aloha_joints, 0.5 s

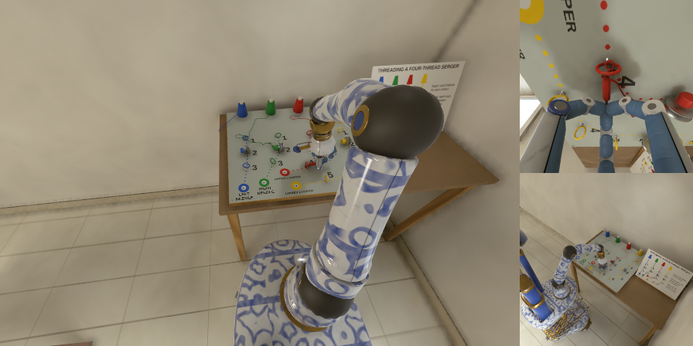R joints 25 20 15 107 -24 53 32, 481 -157 809, 1 -25 -97, 87 -47 13, 0, tips 0 -8 133, 7 5 133, -7 4 132. Torso joints 348. Base. Head -6 51. Camera 15 142 1366, 62 -7 -78, -11 -99 0
[0.440, 0.345, 0.262, 1.867, -0.425, 0.922, 0.566, 0.00, 0.000, -0.008, 0.133, 0.007, 0.005, 0.133, -0.007, 0.004, 0.132, 0.348, 0.000, 0.000, 0.000, -0.113, 0.897]

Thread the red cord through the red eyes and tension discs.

[0.443, 0.350, 0.311, 1.877, -0.454, 0.929, 0.626, 0.00, 0.000, -0.005, 0.131, 0.004, 0.002, 0.130, -0.004, 0.002, 0.130, 0.348, 0.000, 0.000, 0.000, -0.111, 0.897]
